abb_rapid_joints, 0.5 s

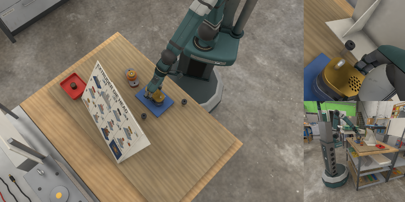R joints 27 3 128 13 5, 479 -190 894, 1 5 -100, 86 -50 -1, 49, tips 14 15 125, 20 79 125, 3 80 125. Torso joints 487. Base. Camera 1040 -69 2137, -38 -9 -92, -27 96 1
MoveAbsJ [26.6,2.8,128.1,12.7,4.6], vmax, fine, tool0;
g_MoveTo 49.3;
Set_thumb [14.0,15.0,124.5];
Set_index [20.1,79.0,125.2];
Set_middle [3.2,79.5,124.8];
Set_torso [486.6];
Set_base [0.0,0.0,0.0];

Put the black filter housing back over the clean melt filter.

MoveAbsJ [26.8,3.7,129.0,10.9,4.5], vmax, fine, tool0;
g_MoveTo 34.4;
Set_thumb [18.7,58.0,110.4];
Set_index [20.0,49.4,117.3];
Set_middle [3.8,63.8,120.2];
Set_base [-0.1,0.0,0.0];
